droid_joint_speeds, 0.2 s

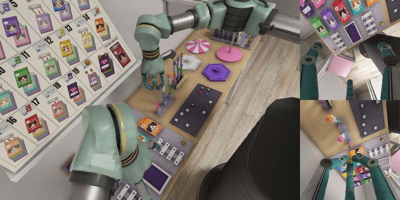R joints 95 11 -92 65 -118 108 74, 596 -34 202, 0 6 -100, -58 81 5, 11, tips 0 -13 146, 12 7 146, -13 7 147. L joints 109 55 -96 118 -114 114 -65, 420 270 257, 0 0 -100, 0 -100 0, 142, tips 0 82 147, 71 -41 147, -71 -41 147. Torso joints 343. Camera 282 303 699, 45 -42 -79, -79 -59 -14

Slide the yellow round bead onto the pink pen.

[-0.11, 0.00, 0.00, 0.02, -0.04, -0.10, 0.06, 1.00, 0.000, 0.000, 0.000, 0.000, 0.000, 0.000, 0.000, 0.000, 0.000, 0.00, 0.00, 0.00, 0.00, 0.00, 0.00, 0.00, 0.00, 0.000, 0.000, 0.000, 0.000, 0.000, 0.000, 0.000, 0.000, 0.000, 0.000]
